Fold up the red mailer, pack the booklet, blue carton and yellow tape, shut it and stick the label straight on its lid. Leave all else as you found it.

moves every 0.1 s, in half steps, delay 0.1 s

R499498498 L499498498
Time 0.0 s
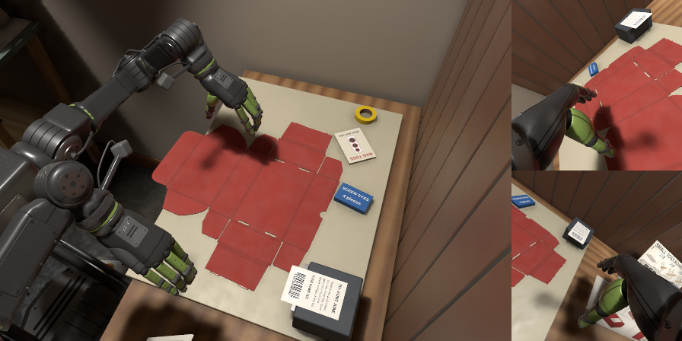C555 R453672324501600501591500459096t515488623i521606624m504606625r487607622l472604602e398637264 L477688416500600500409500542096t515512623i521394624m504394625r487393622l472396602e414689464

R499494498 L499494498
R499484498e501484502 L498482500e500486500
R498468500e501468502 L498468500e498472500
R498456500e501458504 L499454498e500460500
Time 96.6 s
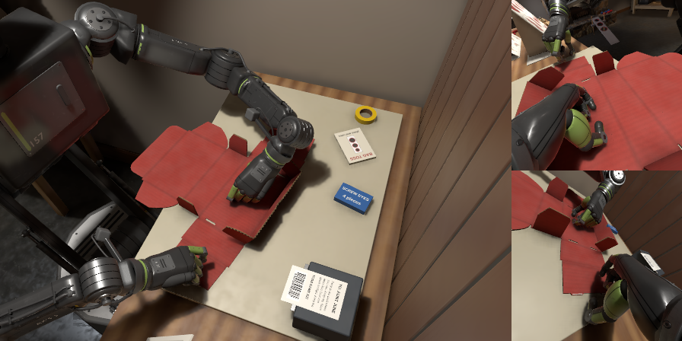C555 R456719337518598511585479548028t516517607i516577607m506543574r490540566l479539559e358688293 L480723393465591523555501584013t518473606i517433608m506457575r490460566l478461560e471685461

R501510502
R501510502 Li498495502
R501510502
R500510500
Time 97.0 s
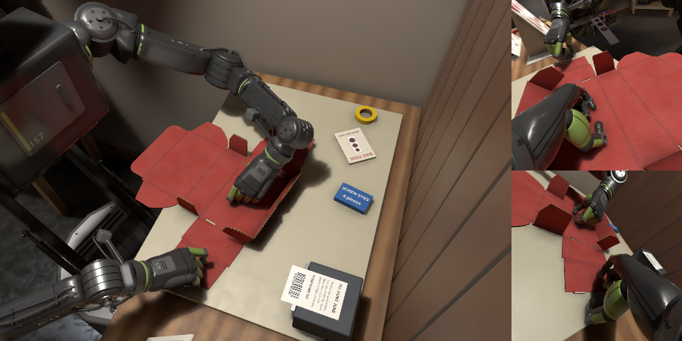C555 R456721337518598511585479548028t516517607i516577607m506543574r490540566l479539559e357689293 L480723393464591522555501584013t517473606i517433607m506457575r490460566l478461560e471685461

R500500500 Lt499501501i500500501m500500499l501500499
Lt500498500i501504499m500500497r500499498l501500498
Lt500496499i501505498r500500497l501500497
Lm500500497
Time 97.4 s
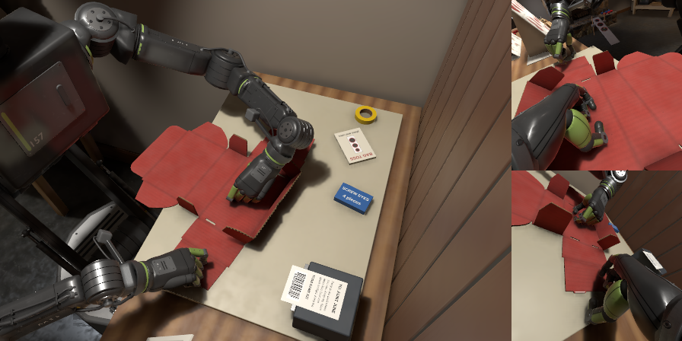C555 R456721337518598511585479548028t516517607i516577607m506543574r490540566l479539559e357689293 L480723393464591522555501584013t518474605i518434607m506456573r490460566l479461559e471685461

Lt499496500i500503500m500500497r500500497l501500497
Lm500500497r500500497
R501500502 L495516503t498499502i499500502m500500497l501499498
R503500503 Li499498502m500500497r500500497l500500498
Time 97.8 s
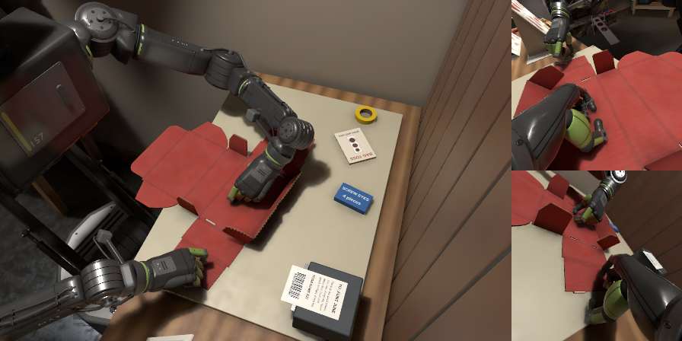C555 R456721337518598511585479548028t516517607i516577607m506543574r490540566l479539559e357689293 L480724393464591522555501584008t519470604i518438605m506456569r490460562l479461556e471685461

R504500507 L495520505t498501502r500499498l500499498
R504500509 Lt498502502i499497502l500499499
R505500511t501500500 Lm500500501r500499501l500500501
R504500509 Li499497503m500500503r500499502l500500502
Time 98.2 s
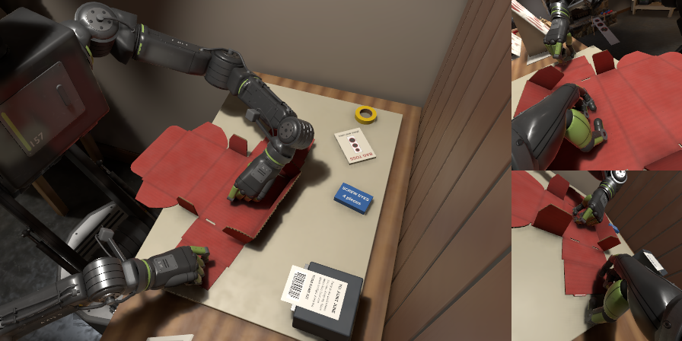C555 R457721338518598511585479548028t515517607i516577607m506543574r490540566l479539559e358689293 L480724393464591522555501584007t519469603i518438605m506456567r490460559l479460553e471686461

R506500509 Lt498503503i499496503r500500503l500501503
R506500509 Lm500500503
R504500509 Lr500500502
R504500509t501501500 Lm500500502l501500501
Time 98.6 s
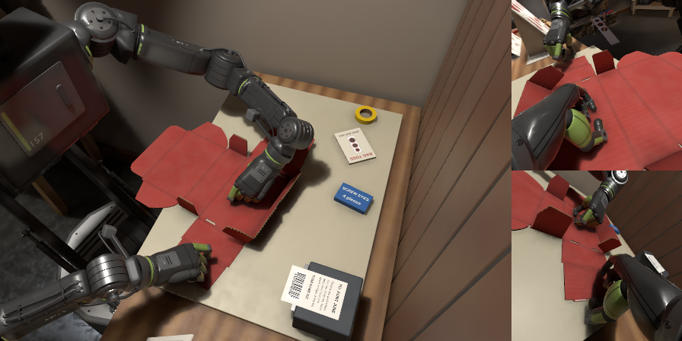C555 R458721340518598511586479548029t516516607i516577607m506543574r490540566l479539559e360690294 L480724393464591522555501584007t519470603i518438605m506457570r490459562l478461556e471686461

R507500513 Lm500500502r500500501l501500501
R500500500500500500500 Lr500500501
Ll500500501
Rt502502499 Lr500500501
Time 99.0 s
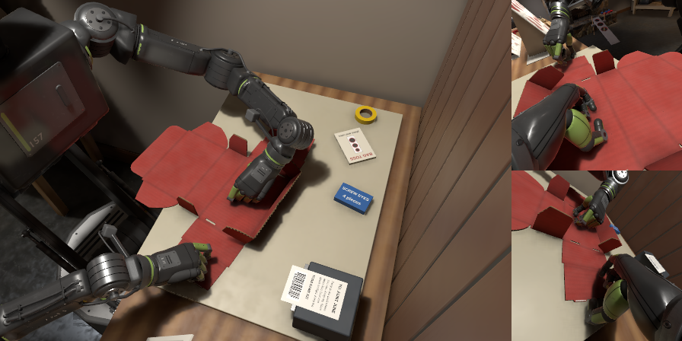C555 R458721340518598510585480548028t516517607i516577607m506543574r490540566l479539559e360690294 L480724393464591522555501584007t519470603i518438605m506457572r490459564l479461557e471686461

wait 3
R504500509501500498500
R506498513
R506494513
R507486511 L497522505m500500501
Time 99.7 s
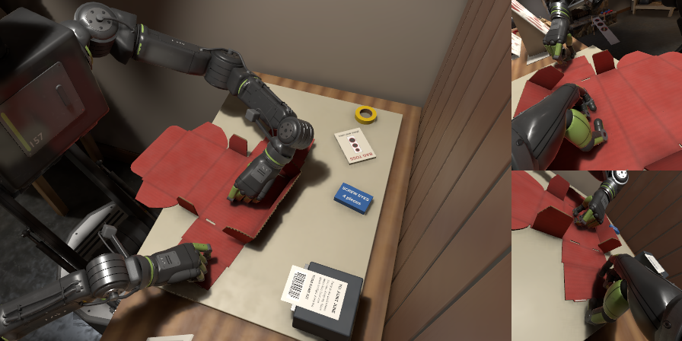C555 R458721340518598510585479548029t516516607i516577607m506543574r490540566l479539559e360690294 L480724393464591522555501584007t519470604i518438605m506457572r490459565l479461558e471686461

R507478513
R508472514t502503498
R511470518
R511472520t503504498
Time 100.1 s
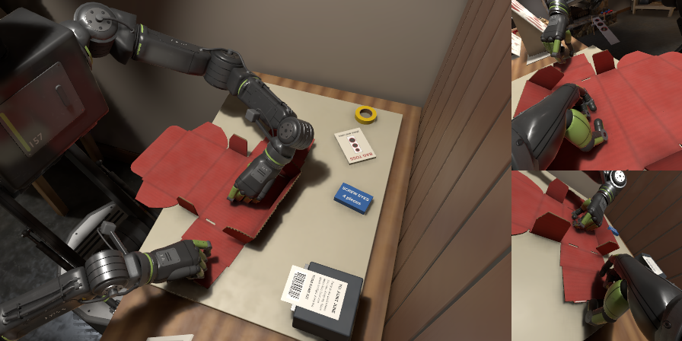C555 R458718341518598510585479548030t515515608i516577607m506543574r490540566l479539559e361689294 L480724393464591522555501584007t519470603i518438604m506457573r490459565l479461558e471686461

R514474523
R517476526t503505498
R518478530
R518484530t503505498
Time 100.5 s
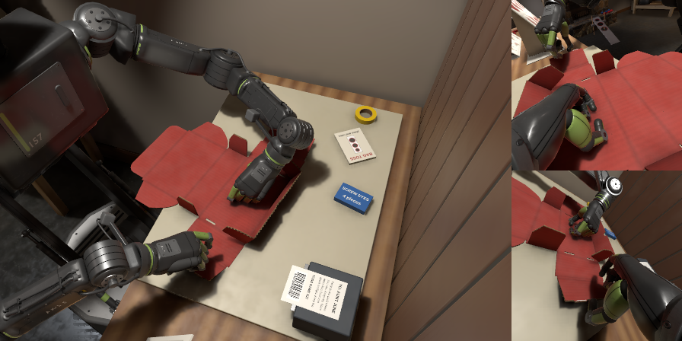C555 R459712343518598510585479548029t515516607i516577607m506543574r490540566l479539559e365687294 L480724393465591522555501584008t519470604i518438604m506457573r490459565l479461558e471685461

R514496523
R506508509t502501499
R492514486t501499500
R481518466t501498501
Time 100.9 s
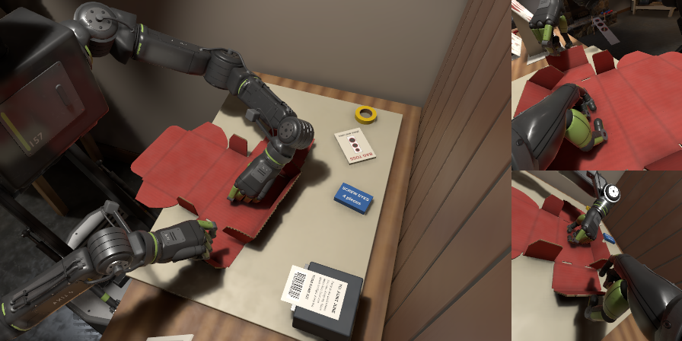C555 R461709346518598511585479548024t518521605i516577607m506543574r490540566l479539559e368686295 L480724393464591522554501584007t519469603i518437605m506457573r490459565l479461558e471686461

R475520459t500497501
R475516459501502496500t499497501 L495522505
R480514472507506486500t498498501
R488512487512510476500
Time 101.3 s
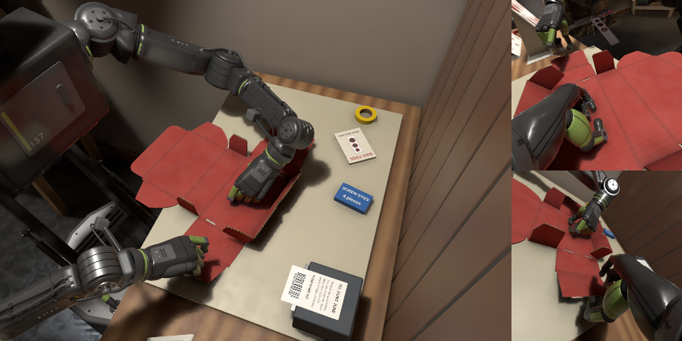C555 R457712340519598511585478548026t518519606i516577607m506543574r490540566l479539559e359687292 L480724393464591522555501584007t519469603i518437605m506457573r490459565l479461558e471686461

R492512492515514469500t499499500
R495514495515514469500
R502520508510510477500
R512524522506506484500
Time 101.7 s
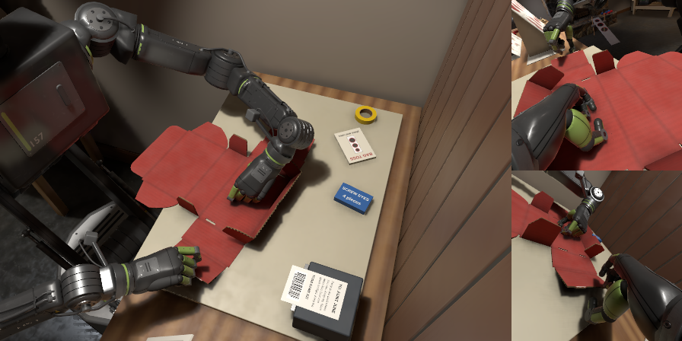C555 R455715336540590518582456537028t516517607i516577607m506543574r490540566l479539559e346692293 L480724393464591522555501584007t519469603i518437605m506457573r490459565l479461558e471686461

R519516532504498493500
R521504534501492498500
R521500532500490500500
R518492530500488500500t501500500
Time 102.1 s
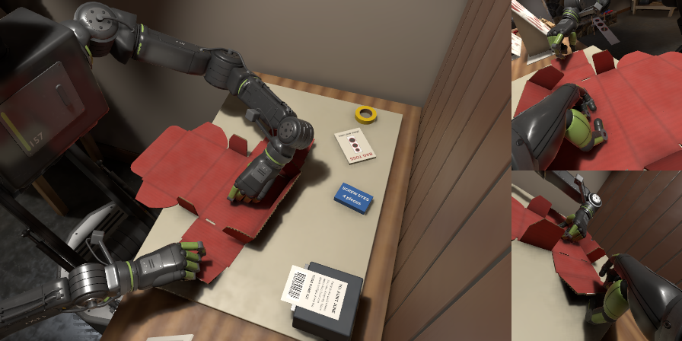C555 R459718342546586521579449535028t515517607i516577607m506543574r490540566l479539559e347696297 L480724393464591522555501584007t519469603i518438605m506457573r490459565l479461558e471686461

R514478523500490500500
R513462517500492500500
R513450519500490500500
R516446523500488500500
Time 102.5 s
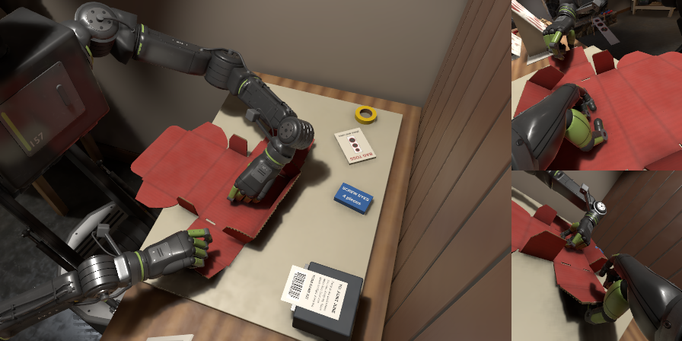C555 R462713347545586524576449541028t516517607i516577607m506543574r490540566l479539559e353695297 L480724393464591522555501584007t519469603i518437605m506457573r490459565l479461558e471686461

R520446530500486500500
R526448537500482500500
R531452546502478499500
R534460549500478500500
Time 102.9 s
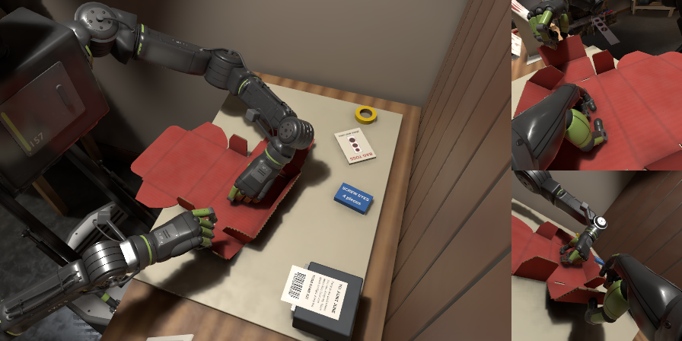C555 R466702353542586529571450549029t516516607i516577607m506543574r490540566l479539559e363691296 L480724393464591522555501584007t519469603i518438604m506457573r490459565l479461558e471686461

R537470552500476500500
R537478554500474500500
R534488551500482500500t499501500
R528494544
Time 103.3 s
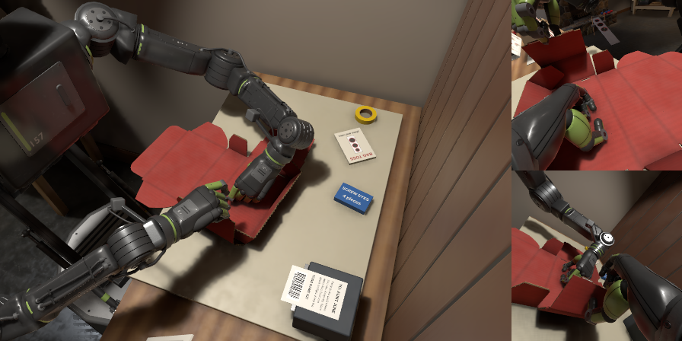C555 R473695365536586536561450561029t516517607i516577607m506543575r490540566l479539559e378688300 L480724393464591522555501584007t519469603i518437604m506457573r490459565l479461558e471686461

R515498525500498500500
R502494508t501505499i501495500
R488478487499500502500t501505499i501496499m500500499r500500499
R475460478493500506500t501512498i501490497m500500497r500500497l500500498
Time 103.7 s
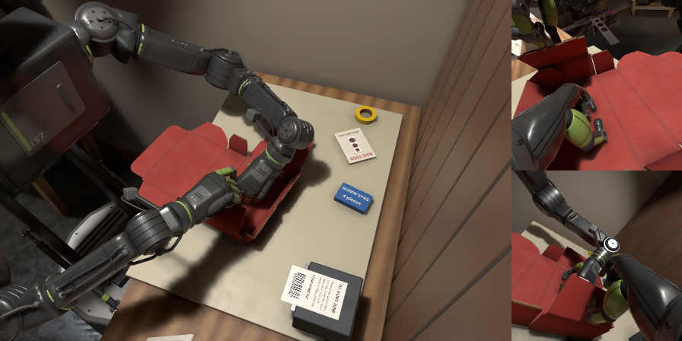C555 R477694371534586537558450564027t516518606i516576607m506543575r490540566l479539559e384687304 L480724393464591522555501584007t519469603i518437605m506457573r490459565l479461558e471686461

R462464487490494515500t502517495i502485494l500500497
R452480505487488522500t501511497i501490497m500500497r500500497
R448494514486484526500t500493502i499506503m500500502r500500502l500500502
R444498517486484526500m500500502r500500502l500500502e514462490
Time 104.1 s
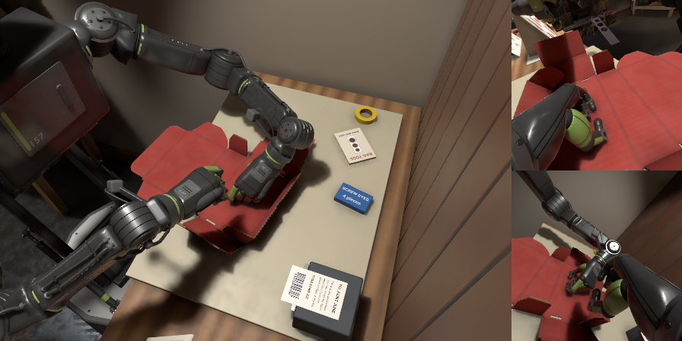C555 R470688368526591533560458568006t517532603i518563603m506543572r490540564l479539557e384681300 L480724393464591522555501584007t519469603i518437605m506457573r490459565l479461558e471686461

R443498519486484526500
R447502518486486526500t500497501i500500501m500500501r500500501l500500501
R457526524486488524500t500502500i500496500r500501500l501500500
R465552530485492523500t500501500i500499500r500500501l501500501
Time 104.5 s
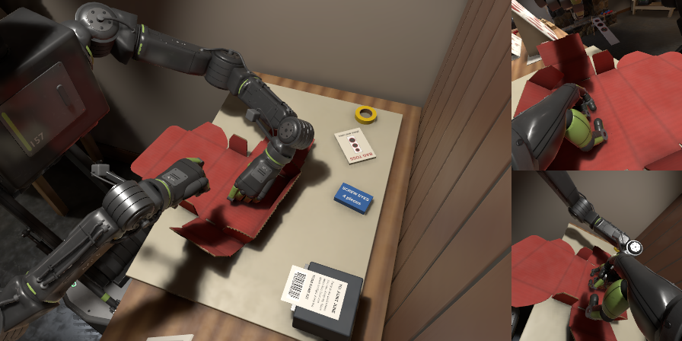C555 R456689372502597524557479579020t517523606i517571607m506543573r490540565l478539559e386674298 L480724393464591522555501584007t519469603i518437605m506457573r490459565l479461558e471686461

R471564532487494522500t500505499i500497499m500500499r500500499l501500499
R475566529489494520500t500504500i500497500m500500501r500499500l500500501
R484566519490496511500
R490564511497498505500t500502499i500497499m500501500l499500500
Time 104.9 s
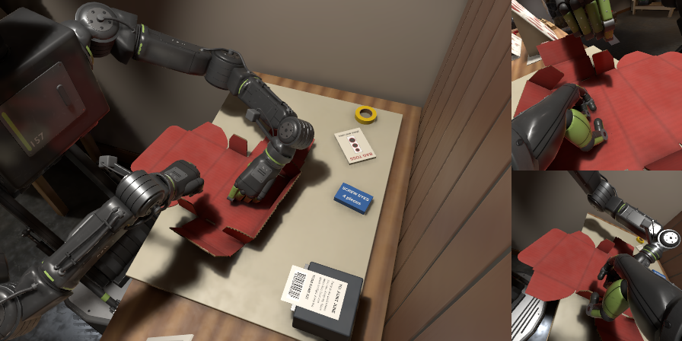C555 R448702378485598513555497584014t517527606i517567607m506543574r490540565l479539559e390676302 L480724393464591522555501584007t519469603i518437605m506457573r490459565l479461558e471686461

R495554503t500501500i500499500m500501500l501500500
R498542501t501502499i501495499m500500499r500501499l501500499
R499522498499500498500t501499501i500501501m500500501r500501500l501500500
Ri500501501
